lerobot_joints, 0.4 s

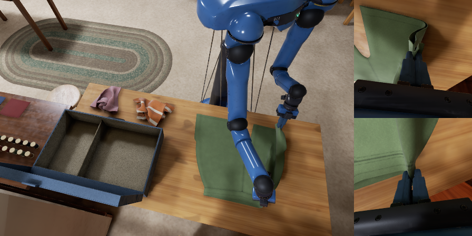R joints 22 30 78 15 -94 26, 638 -373 69, 30 16 -94, 65 69 33, 8. L joints -38 -3 129 3 -102 -6, 378 -28 98, 28 -29 -92, 71 70 0, 4. Torso joints 629. Base. Camera 541 -792 1170, -42 24 -88, 52 85 -1
{"right_j1.pos": 21.9, "right_j2.pos": 29.7, "right_j3.pos": 78.3, "right_j4.pos": 15.5, "right_j5.pos": -94.4, "right_j6.pos": 25.7, "right_grip.pos": 9, "left_j1.pos": -38.0, "left_j2.pos": -3.3, "left_j3.pos": 129.0, "left_j4.pos": 3.0, "left_j5.pos": -102.3, "left_j6.pos": -6.1, "left_grip.pos": 4, "t1.pos": 629.5, "forward.pos": 0.0, "left.pos": 0.0, "turn_left.pos": 0.0}

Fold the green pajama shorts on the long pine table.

{"right_j1.pos": 21.9, "right_j2.pos": 29.7, "right_j3.pos": 78.3, "right_j4.pos": 15.4, "right_j5.pos": -94.3, "right_j6.pos": 25.7, "right_grip.pos": 7, "left_j1.pos": -38.0, "left_j2.pos": -3.3, "left_j3.pos": 129.0, "left_j4.pos": 3.0, "left_j5.pos": -102.3, "left_j6.pos": -6.1, "left_grip.pos": 6, "t1.pos": 629.5, "forward.pos": -51.1, "left.pos": -52.1, "turn_left.pos": 0.0}
